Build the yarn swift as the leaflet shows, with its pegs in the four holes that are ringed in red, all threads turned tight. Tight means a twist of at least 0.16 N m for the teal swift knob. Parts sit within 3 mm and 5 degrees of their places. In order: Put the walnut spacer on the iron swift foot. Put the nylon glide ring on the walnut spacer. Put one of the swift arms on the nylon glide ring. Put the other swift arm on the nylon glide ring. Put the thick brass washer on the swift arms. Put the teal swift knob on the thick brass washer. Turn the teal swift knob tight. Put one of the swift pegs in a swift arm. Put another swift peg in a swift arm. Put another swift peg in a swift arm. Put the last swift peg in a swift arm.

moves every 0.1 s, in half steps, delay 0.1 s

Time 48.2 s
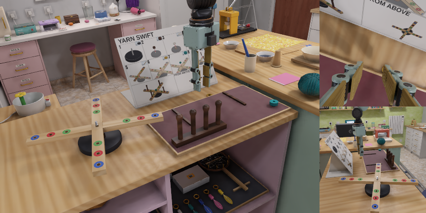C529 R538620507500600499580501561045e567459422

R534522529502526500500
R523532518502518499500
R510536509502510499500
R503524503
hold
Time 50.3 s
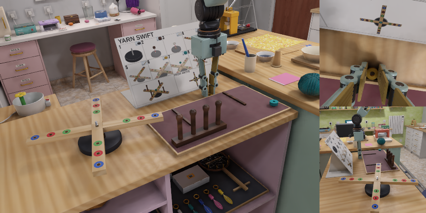C529 R545632512500600500589500545024e570468429

hold
R498482500
R491462494
R470452479
R447458465
R425470452
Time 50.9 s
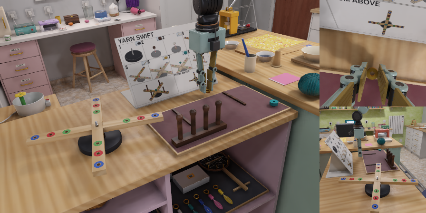C529 R541625510499600501589500545024e570463425

R415476443
R409484442
R407484439
R407482439
R409484440
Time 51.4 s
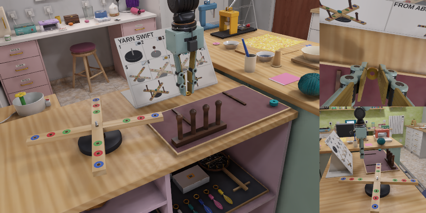C529 R518619495501600501589499545024e556456415

R409484440
R409484442
R409482442
R409484440
R409484440
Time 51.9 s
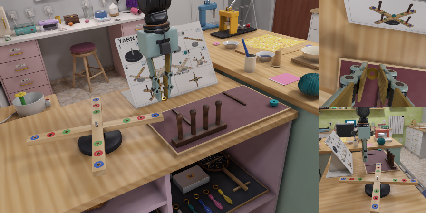C529 R493614479501600501589499545024e542452404

R409484440
R409482442
R409482442
R409484440
R409484440
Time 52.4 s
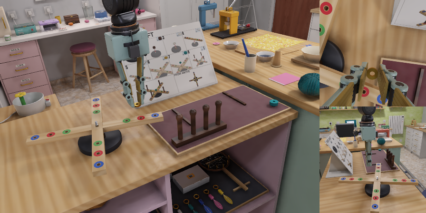C529 R469610463501600501589499545024e529451393

R407484439
R409484440
R413488443
R420492448
R439506461
